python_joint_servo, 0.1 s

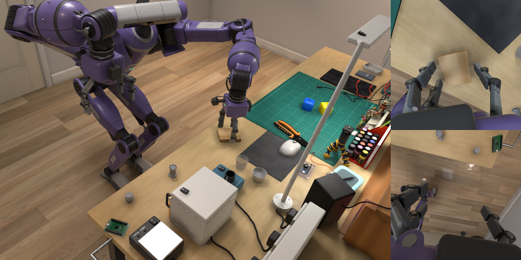R joints 64 135 -9 94 130 -102 13, 491 -426 270, 0 0 -100, 0 -100 0, 128. L joints 143 51 -95 84 -73 82 -71, 687 6 27, 0 0 -100, 75 -66 0, 90. Torso joints 173. Camera 1178 -887 856, -46 62 -64, 75 65 9
right.servo_j([1.124, 2.349, -0.159, 1.632, 2.267, -1.777, 0.230])
right.gripper.move(0.128)
left.servo_j([2.499, 0.892, -1.666, 1.459, -1.273, 1.427, -1.243])
left.gripper.move(0.090)
torso.move(0.173)

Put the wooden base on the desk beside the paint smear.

left.servo_j([2.492, 0.892, -1.668, 1.463, -1.279, 1.418, -1.240])
